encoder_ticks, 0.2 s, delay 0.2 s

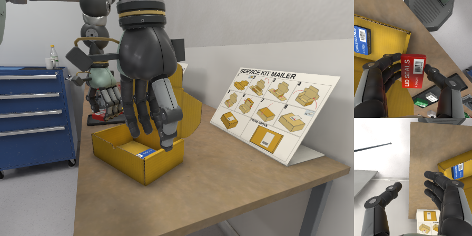R joints 109 79 -109 138 -83 -3 56, 371 -346 197, 11 1 -99, -5 100 0, 49, tips 0 -34 145, 23 32 146, 0 33 147, -23 33 147. L joints 99 13 -112 126 -71 -5 145, 346 43 125, 2 3 -100, -57 82 1, 45, tips 0 32 144, 23 -32 146, 0 -31 146, -23 -30 146. Torso joints 785. Base. Camera 264 -607 310, 46 83 -31, 88 -47 3
3291,2944,804,3620,1099,2011,2684,49,0,-34,145,23,32,146,0,33,147,-23,33,147,3169,2196,775,3481,1239,1987,3703,45,0,32,144,23,-32,146,0,-31,146,-23,-30,146,785,0,0,2048

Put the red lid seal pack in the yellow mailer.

3292,2942,805,3621,1098,2012,2687,49,0,-34,145,23,32,146,0,32,147,-23,33,147,3127,2061,773,3265,1280,2033,3508,30,0,2,133,23,-12,141,0,-13,142,-23,-14,142,785,0,0,2048
